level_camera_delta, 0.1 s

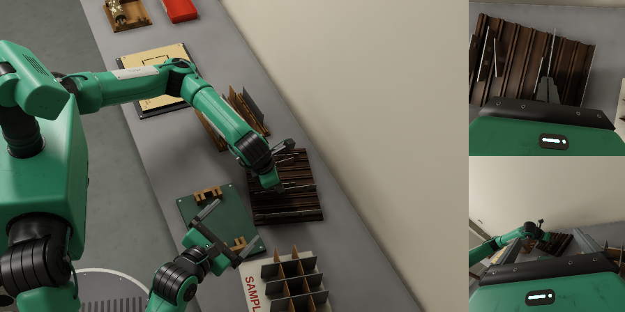R 12 1108 788, 59 10 80, 74 33 -58, 110. L 145 1358 1089, 42 90 8, 19 0 -98, 1. Base. Camera 1399, 1 75 67, 100 -1 0

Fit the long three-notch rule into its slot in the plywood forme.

R500500500500500500500 L500475501500500500499 B500500500
